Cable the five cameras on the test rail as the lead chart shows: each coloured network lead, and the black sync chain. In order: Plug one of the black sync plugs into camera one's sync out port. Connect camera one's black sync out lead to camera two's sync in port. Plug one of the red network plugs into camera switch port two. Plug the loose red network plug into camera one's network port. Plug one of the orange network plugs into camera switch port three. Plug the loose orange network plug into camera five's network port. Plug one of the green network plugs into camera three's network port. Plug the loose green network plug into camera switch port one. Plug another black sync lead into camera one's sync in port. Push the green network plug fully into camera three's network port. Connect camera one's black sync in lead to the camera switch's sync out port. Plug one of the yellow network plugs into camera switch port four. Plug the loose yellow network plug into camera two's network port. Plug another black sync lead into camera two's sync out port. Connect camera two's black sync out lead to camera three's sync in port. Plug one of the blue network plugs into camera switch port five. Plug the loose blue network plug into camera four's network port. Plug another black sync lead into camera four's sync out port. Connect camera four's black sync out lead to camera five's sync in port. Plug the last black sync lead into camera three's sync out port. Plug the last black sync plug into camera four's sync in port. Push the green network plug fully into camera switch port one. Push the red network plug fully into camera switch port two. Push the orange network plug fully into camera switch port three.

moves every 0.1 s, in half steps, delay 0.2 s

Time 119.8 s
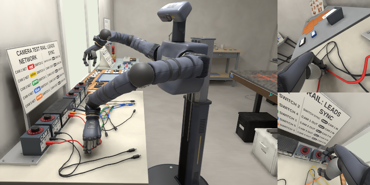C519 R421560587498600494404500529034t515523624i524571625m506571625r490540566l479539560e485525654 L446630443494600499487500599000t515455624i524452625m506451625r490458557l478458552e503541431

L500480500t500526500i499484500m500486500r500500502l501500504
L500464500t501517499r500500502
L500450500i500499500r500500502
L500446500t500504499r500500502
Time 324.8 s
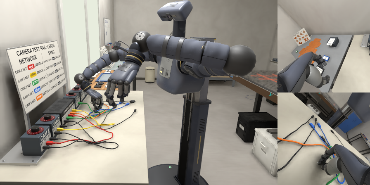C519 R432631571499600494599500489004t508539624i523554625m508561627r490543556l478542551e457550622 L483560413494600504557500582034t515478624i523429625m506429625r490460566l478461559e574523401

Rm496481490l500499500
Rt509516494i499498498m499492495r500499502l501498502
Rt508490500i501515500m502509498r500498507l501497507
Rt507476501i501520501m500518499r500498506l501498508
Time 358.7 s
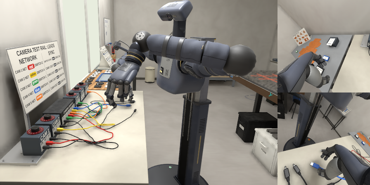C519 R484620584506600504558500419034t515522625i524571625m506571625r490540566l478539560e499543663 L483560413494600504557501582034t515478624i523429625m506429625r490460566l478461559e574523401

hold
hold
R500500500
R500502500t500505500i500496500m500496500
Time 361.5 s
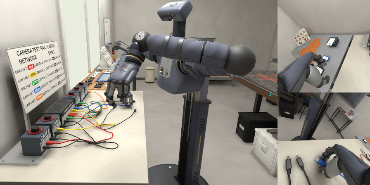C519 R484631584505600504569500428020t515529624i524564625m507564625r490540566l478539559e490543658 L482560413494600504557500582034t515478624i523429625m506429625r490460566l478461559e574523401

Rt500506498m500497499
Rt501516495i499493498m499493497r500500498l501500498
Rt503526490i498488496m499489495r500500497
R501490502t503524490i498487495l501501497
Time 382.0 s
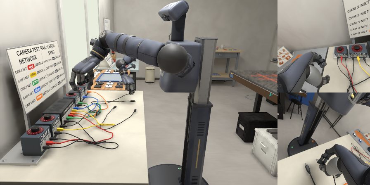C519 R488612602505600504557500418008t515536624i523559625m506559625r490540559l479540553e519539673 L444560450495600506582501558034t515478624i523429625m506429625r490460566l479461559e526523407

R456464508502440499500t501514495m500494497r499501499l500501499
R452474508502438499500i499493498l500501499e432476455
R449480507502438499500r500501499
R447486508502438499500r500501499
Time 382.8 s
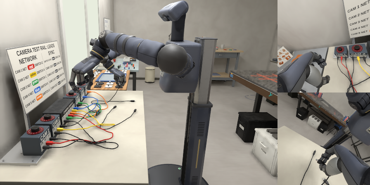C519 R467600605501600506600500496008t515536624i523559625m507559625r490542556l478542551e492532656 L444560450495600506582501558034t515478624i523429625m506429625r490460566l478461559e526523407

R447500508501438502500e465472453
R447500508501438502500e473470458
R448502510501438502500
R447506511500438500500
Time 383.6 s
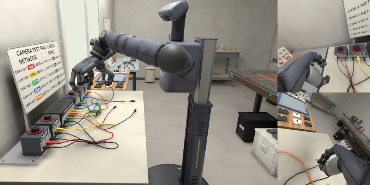C519 R444601609495600504564500577008t515536624i523559625m507559625r490542556l478542551e480527640 L444560450495600506582501558034t515478624i523429625m506429625r490460566l478461559e526523407

R448536510501442502500
R452542508498446501500
R454544507498452501500
R458542507499462503500
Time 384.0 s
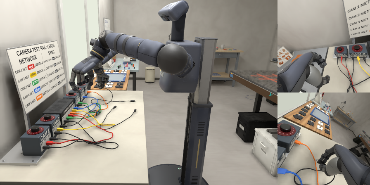C519 R432607611494600502525499597008t515536624i523559625m507559625r490542556l478542551e479528638 L444560450495600506582500558034t515478624i523429625m506429625r490460566l479461559e526523407

R461538503499476503500
R466526500
R472514499500496500500
R480504502
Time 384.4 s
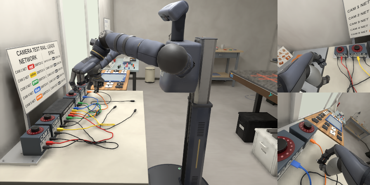C519 R423616612493600500501500600008t515536624i523559625m507559625r490542556l478542551e477532636 L444560450495600506582501558034t515478624i523429625m506429625r490460566l479461559e526523407

hold
R500500500
hold
hold
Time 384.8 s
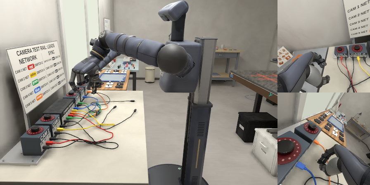C519 R419617612493600500500500600008t515536624i523559625m507559625r490542556l478542551e476534634 L444560450495600506582500558034t515478624i523429625m506429625r490460566l478461559e526523407

R488508499503504501500
R472522499508506502500
R462526500508506502500t501513496r500501499
R462520500
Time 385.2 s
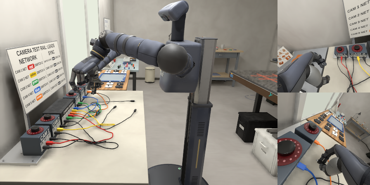C519 R417619612492600503503497600008t515536624i523559625m507559625r490542556l478542551e474536631 L444560450495600506582501558034t515478624i523429625m506429625r490460566l478461559e526523407

R467512502
R476506502
R480502502
R484502500
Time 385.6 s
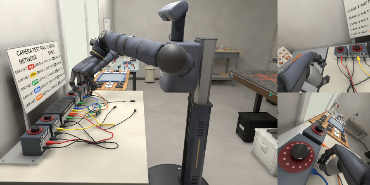C519 R410622612492600505504496600008t515536624i523559625m507559625r490543556l478542551e472539626 L444560450495600506582500558034t515478624i523429625m506429625r490460566l478461559e526523407

R488500499t501512496i500494498
R491500500
R494498501
hold
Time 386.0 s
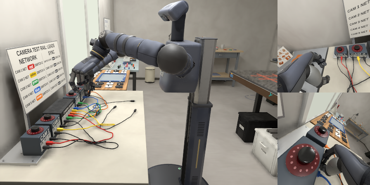C519 R407622612492600505504496600008t514536624i524558625m507559625r490543556l478542551e471541623 L444560450495600506582500558034t515478624i523429625m506429625r490460566l479461559e526523407

hold
Rt504512496i499496498
Rm499493497
R495500498t505523490i498490496m499488494r500500501l500500501
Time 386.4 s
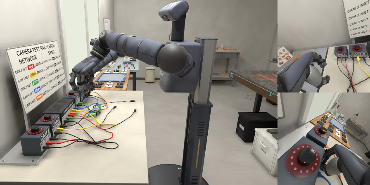C519 R407622612492600505504496600008t513536624i524558625m507559625r490543556l478542551e471541623 L444560450495600506582501558034t515478624i523429625m506429625r490460566l479461559e526523407

R489500497t507535482i496484493m498482490
R485500497t507536481i496483493
R482500496l501500500
R482500496t509534482i498482492m505485492r500500499
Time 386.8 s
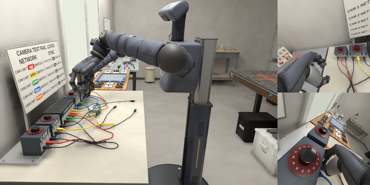C519 R406622612492600505504496600006t513537624i523558625m502559624r490543556l478542552e471541622 L444560450495600506582501558034t515478624i523429625m506429625r490460566l479461559e526523407

R482500496i498481492
R479500495
R479500495t507533483m502481491l500500499
R477500494t506534482i494483493m500481491
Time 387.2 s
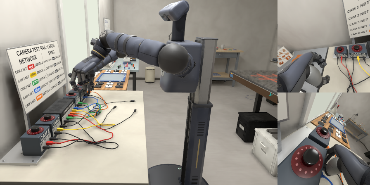C519 R405622612493600505505495600006t514538623i526558625m504560625r490543556l479542551e470542620 L444559450495600506582501558034t515478624i523429625m506429625r490460566l478461559e526523407

R476502493 L495504498
hold
R484502495i499481491
R487502498 L494502501
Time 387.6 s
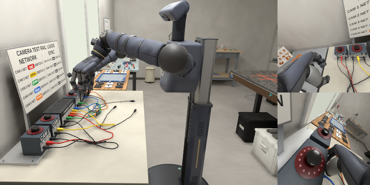C519 R403622611493600505505495600006t508539623i521559625m499560625r490543556l478542551e470543618 L445559450495600506582501558034t515478624i523429625m506429625r490460566l478461559e526523407

hold
hold
R494500501t506527488i497486495m505486493
R505498504t502509497i498495499m502495498
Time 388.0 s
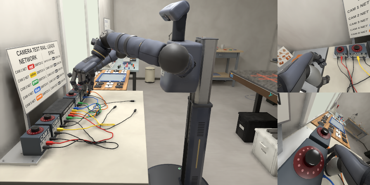C519 R404622612493600505506495600006t511538623i525559625m499559625r490543556l478542551e470543618 L445559450495600506582501558034t515478624i523429625m506429625r490460566l479461559e526523407

R507494505t499499500i499501500m499501500
R506488503t499498500i500502500m498502500
R505476502t499497500i500503500m498503500
R510464501t499497500i500504500m498505500 L503498501
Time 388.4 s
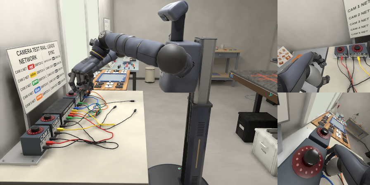C519 R404622612492600505504496600009t512536624i524560626m500560625r490543556l478542551e470541621 L443560450496600506581500558034t515478624i523429625m506429625r490460566l478461559e526523407

R523452501t501487500i500510500m501511500r500500503l500498504
R538446500499502498500t503488501m504509500r500499503l500499503
R558450498499516498500i499506500m506505500r500498507l501498506
R573462497500532500500m504501500r500499504l501499503 L502498499
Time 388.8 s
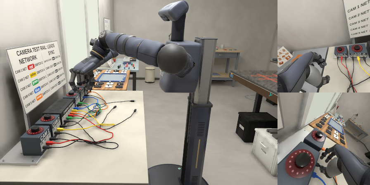C519 R408613612492600505504496600024t512529624i524567625m499568625r490542557l478541552e472536625 L444560450495600506582500558034t515478624i523429625m506429625r490460566l479461559e526523407

R573474497500546500500t501499500m503500500r500499503l500500502
R566486496499554498500m502500500r500500502l500500502
R560494497499560498500t501500500m502500500l500499502
R557498496499562498500r500500502l501499503e502498504
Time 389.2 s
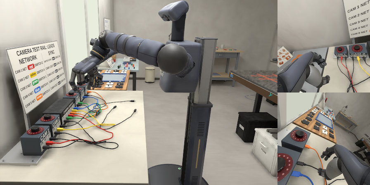C519 R423605612493600506530496595033t514523624i523571625m504571625r490541562l478540556e475530632 L444560450495600506582500558034t515478624i523429625m506429625r490460566l479461559e526523407

R555498497499562498500r500500502e505486504
R554498498497562499500
R553500497497564499500r500500502
R551502498499564498500
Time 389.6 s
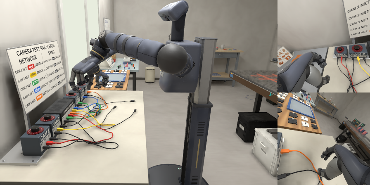C519 R435605611496600508568497573033t515523624i523571625m506571625r490541565l479539559e476530634 L444560450495600506582500558034t515478624i523429625m506429625r490460566l478461559e526523407

R549500498499564498500
R549500498500564500500
R549500498498564501500
R546500498498564501500e534500545
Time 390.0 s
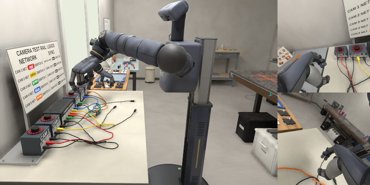C519 R446605611499600508594498535034t515523624i523571625m506571625r490541566l479539559e479531640 L444560450495600506582500558034t515478624i523429625m506429625r490460566l478461559e526523407

R546502498497562499500
R546502498499562498500
R547502499500564500500
R547502499498564501500
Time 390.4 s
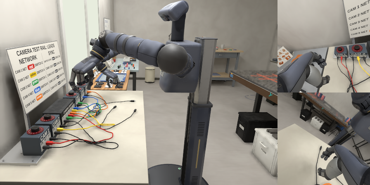C519 R457605610502600507599498489034t515523624i523571625m506571625r490541566l479539559e486532649 L444560450495600506582500558034t515478624i523429625m506429625r490460566l478461559e526523407

R549502498498562501500
R549502498500562500500
R551504498500562500500
R552506499498562501500
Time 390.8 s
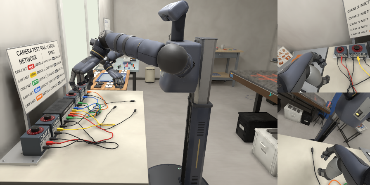C519 R468605610505600505580499440034t515523624i523571625m506571625r490541566l479539559e502534664 L444560450495600506582500558034t515478624i523429625m506429625r490460566l479461559e526523407

R554510498498560501500
R554512498500560500500
R554518498500560500500
R554526498500558500500
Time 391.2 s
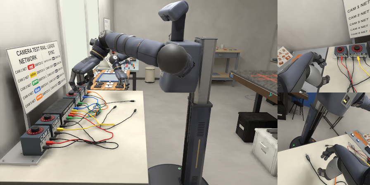C519 R478607609506600503550499413033t515523624i523571625m506571625r490541566l479539559e516536672 L444560450495600506582500558034t515478624i523429625m506429625r490460566l478461559e526523407

R546536498500552500500
R534542500500544500500
R519548501500530500500
R505552502501516502500
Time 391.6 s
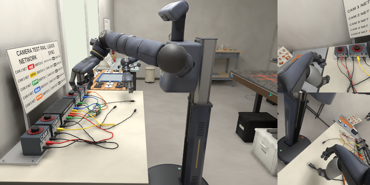C519 R489613609507600501511500401033t515523624i523571625m506571625r490541566l479539559e536540678 L444560450495600506582500558034t515478624i523429625m506429625r490460566l478461559e526523407

R500544500
R500530500
R500514500
R500504500
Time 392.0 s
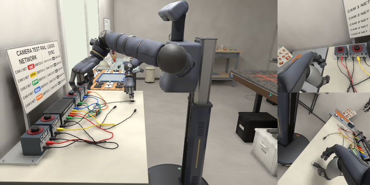C519 R490623609507600500500500400034t515523624i523571625m506571625r490541566l479539559e539542679 L444560450495600506582500558034t515478624i523429625m506429625r490460566l478461559e526523407

hold
hold
R501512502499494498500t500504500i500496500m500496500
R503524501499488498500t500505500i500495500m500495500
R503530501t500505500i500495500m500495500
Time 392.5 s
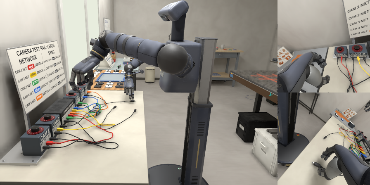C519 R490624609506600500500500400034t515523624i523571625m506571625r490541566l479539559e538542678 L444560450495600506582501558034t515478624i523429625m506429625r490460566l478461559e526523407

R500528500t500504499i500498499m500498499
R500520500t501513497i500494498m500494498r500500498l500501498
R500512500t500503499i500498499m500498499r499500500l500501500
R500506500t501509498i500495499m500495499r500500498l500500498
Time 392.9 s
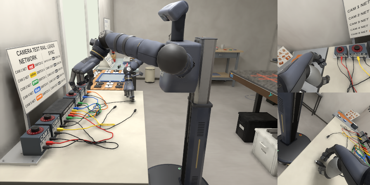C519 R490630609507600500506500400023t515528624i523566625m506566625r490541566l479539559e534543678 L444560450495600506582500558034t515478624i523429625m506429625r490460566l478461559e526523407

Rt499494502i500502502m500502502r500500501l500500501
Rt500501500i500501501m500500501r500499500
Rt499494502i500503501m500503502r500500501
Rt500501501i500497500m500499501
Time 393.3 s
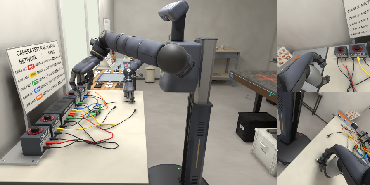C519 R491631609507600500506500400012t516535623i523562624m506562624r490541565l479539558e533543678 L444560450495600506582500558034t515478624i523429625m506429625r490460566l478461559e526523407

Rt500502501i500496500m500497501
Rt500504500
Rt500502500m500499501
Rt501513496i499495498m500496498r500500499l500500499
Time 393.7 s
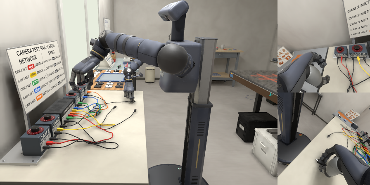C519 R491631609507600500505500400013t515533624i523561625m506561625r490540566l479539559e533543678 L444560450495600506582500558034t515478624i523429625m506429625r490460566l478461559e526523407

Rt502522492i499490497m500491496r500500497l500500497
R501500502t503525490i498488496m500489495l501500497
R501480502t502523490r500500497
R500458500500496500500t502522491m499489495r500500497l501501498
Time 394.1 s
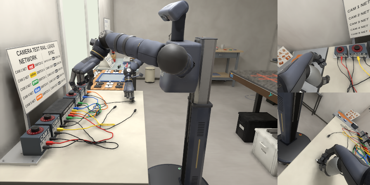C519 R491631609507600500506500400008t515536624i523559625m506559624r490540565l478540558e533543678 L444560450495600506582500558034t515478624i523429625m506429625r490460566l478461559e526523407

R500440500500480500500t501514495i499492497m499492497l500500498
R500434500500464500500t501512496i499493498m499493498r500500497l500500498
R489434501500452500500r500500497l500500498
R480438504502446499500t501514495m499493496l500501498
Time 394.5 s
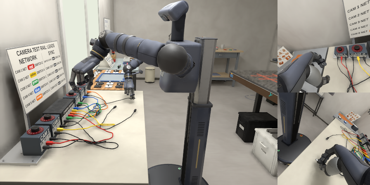C519 R491624609507600500512500401007t515537624i523559625m507559625r490540561l479540555e535542678 L444560450495600506582501558034t515478624i523429625m506429625r490460566l479461559e526523407

R470446507502442499500i499492497m499493496r500501497l500501498
R465452507499440498500
R461458507499440498500
R457466509502440499500i499494497m500494497r499501499l500501499e424478468
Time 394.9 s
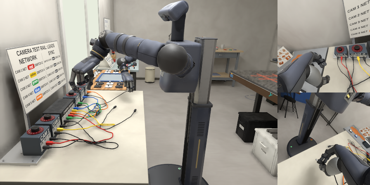C519 R487610610506600503548500412008t515536624i523559625m506559625r490540558l479541553e526540676 L444560450495600506582501558034t515478624i523429625m506429625r490460566l479461559e526523407

R456474510502440499500e426478465
R454480511500440500500e432480462
R453486514500438500500t502517494i498492498m500492497r500502499
R450490513501438502500t502519493i498490497m500491496
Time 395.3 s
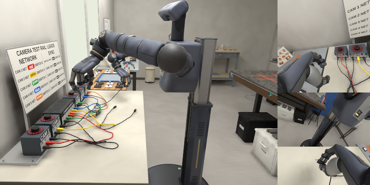C519 R478603612504600505582500442008t515536624i524559625m506559624r490542557l478542551e511535670 L444560450495600506582501558034t515478624i523429625m506429625r490460566l478461559e526522407

R452494512503440501500m499490496
R452496512502440499500
R452496512500438500500t502518493m499491496
R452498512501438502500e459472458
